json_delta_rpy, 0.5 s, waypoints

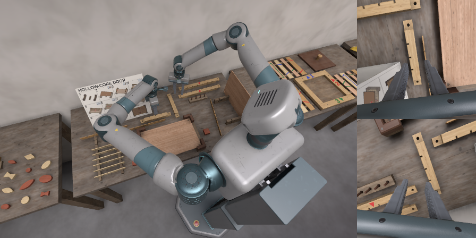R 665 -119 958, 0 0 -100, 71 71 0, 40. L 637 95 944, -1 0 -100, -96 27 1, 38. Base. Camera 15 349 1904, 42 -31 -85, -57 -82 2

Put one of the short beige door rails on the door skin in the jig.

{"right": {"position": {"x": -0.2, "y": 0.0, "z": 0.0}, "rotation": {"roll": -0.1, "pitch": 0.0, "yaw": 0.0}}, "left": {"position": {"x": 10.2, "y": -3.3, "z": -105.5}, "rotation": {"roll": -0.1, "pitch": -0.7, "yaw": 0.0}}, "base": {"forward": 0.1, "left": 0.0, "turn_left": 0.0}}
